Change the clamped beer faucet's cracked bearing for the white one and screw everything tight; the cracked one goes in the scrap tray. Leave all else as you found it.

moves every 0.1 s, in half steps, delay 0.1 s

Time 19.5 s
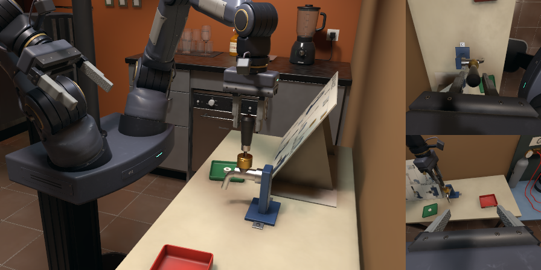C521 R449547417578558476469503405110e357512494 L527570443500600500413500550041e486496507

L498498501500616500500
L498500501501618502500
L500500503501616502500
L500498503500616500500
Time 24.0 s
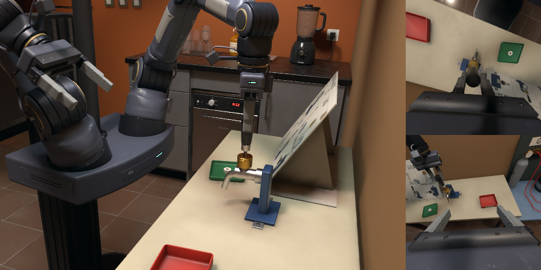C521 R449547418578558476469503405110e357512494 L527570443500600500499500600030e494497512

L500498503502386499500
L500498503502382499500
L500498503502382499500
L500498503500382500500
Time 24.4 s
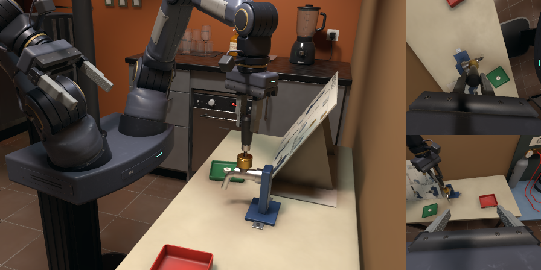C521 R449547417578558476469503405110e357512494 L527570443500600500426500567030e488496509

L500498503500386500500
L500498503500384500500
L500498503500390500511
L500498503500428500500
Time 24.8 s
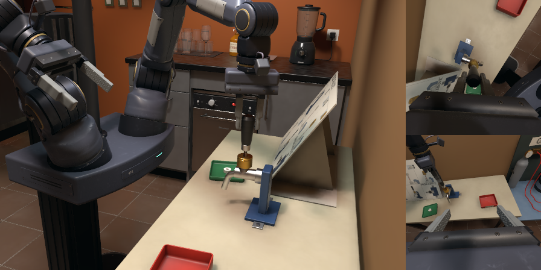C521 R449547417578558476469503405110e357512494 L527570443500600500400500492030e483497505

hold
hold
hold
hold
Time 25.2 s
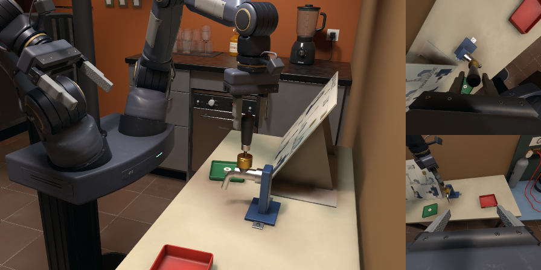C521 R449547417578558476469503405110e357512494 L527570443500600500404500470041e481497504

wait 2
L498500501500546500500
L498500501500592500500
L500498503500612500500
L501498504500616500500
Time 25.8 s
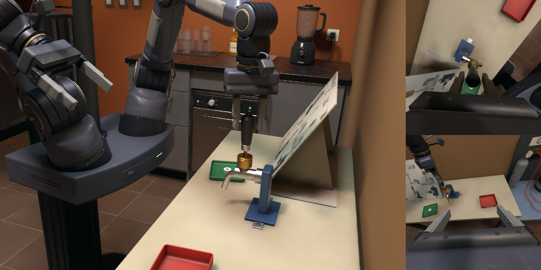C521 R449547417578558476469503405110e357512494 L527570443500600500400500500041e483497505

L500498503500618500500
L500498503500616500500
L501498502500616500500
L500500503500616500500
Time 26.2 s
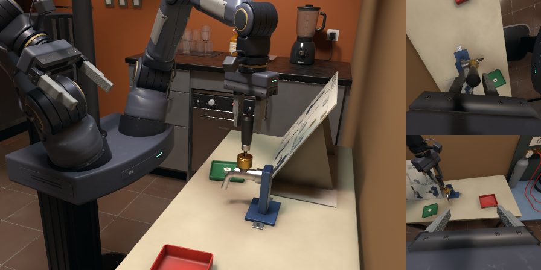C521 R449547417578558476469503405110e357512494 L527570443500600500432500574041e488496509

L498500501501614502500
L498498501501618502500
L501498502500616500500
L500498503500616500500
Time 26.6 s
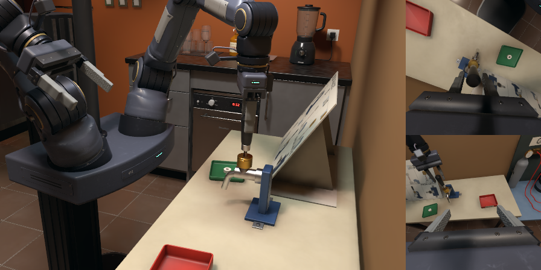C521 R449547417578558476469503405110e357512494 L527570443500600501509499600041e493497512

L500500503500614500500
L498500501500614500500
L498500501500616500500
L498498501500618500500
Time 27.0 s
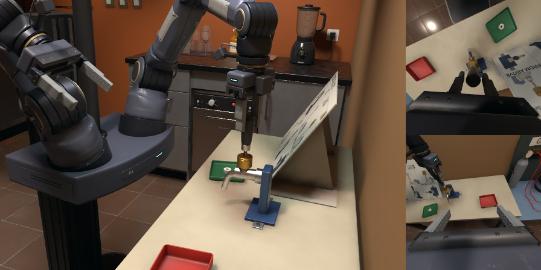C521 R449547417578558476469503405110e357512494 L527570443501600500579499562041e498498514

L500498503501616502500
L500498503501616502500
L500500503500616500500
L498500501500616500500
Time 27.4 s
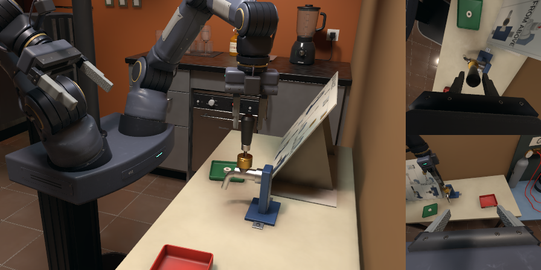C521 R450547417578558476469503405110e357512494 L527570443500600501599500483041e503500516

L498500501500618500500
L500498503500616500500
L500498503500616500500
L498498501500608500500
